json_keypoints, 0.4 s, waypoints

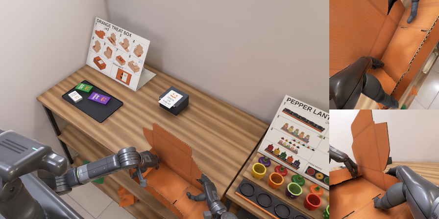R 509 -110 825, -4 85 -53, 82 33 47, 53, tips 20 14 123, 21 83 125, 4 82 125, -13 83 121, -27 84 109. L 437 84 850, -3 29 -96, -92 37 15, 96, tips 18 13 123, 21 -103 125, 4 -106 125, -12 -110 121, -28 -104 102. Base. Camera -27 -389 1958, 53 42 -74, 61 -79 -1
{"right": {"points": [514.7, -211.6, 888.9, 479.6, -122.0, 808.4, 539.2, -97.6, 842.6], "thumb": [20.4, 14.3, 122.6], "index": [21.1, 82.8, 125.3], "middle": [4.0, 81.5, 125.4], "ring": [-12.6, 82.8, 121.4], "little": [-27.2, 84.2, 108.8]}, "left": {"points": [441.0, 49.0, 964.4, 383.7, 105.4, 858.1, 490.0, 62.1, 841.2], "thumb": [18.0, 12.8, 122.8], "index": [21.1, -102.6, 124.9], "middle": [3.8, -106.4, 125.1], "ring": [-12.1, -109.7, 120.8], "little": [-28.2, -104.3, 102.3]}, "base": [0.0, 0.0, 0.000]}

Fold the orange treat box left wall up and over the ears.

{"right": {"points": [513.0, -211.6, 879.6, 474.5, -125.4, 794.7, 542.1, -96.6, 834.2], "thumb": [6.4, 2.2, 120.6], "index": [21.2, 80.0, 125.2], "middle": [4.1, 81.7, 125.5], "little": [-27.6, 84.5, 108.8]}, "left": {"points": [428.4, 74.0, 955.3, 386.7, 143.4, 849.5, 477.2, 73.6, 831.3], "thumb": [14.9, 5.0, 124.4], "index": [21.2, -104.9, 124.2], "middle": [4.2, -106.5, 125.5], "ring": [-12.6, -106.1, 121.8], "little": [-28.5, -104.1, 102.1]}, "base": [0.1, 0.1, 0.000]}
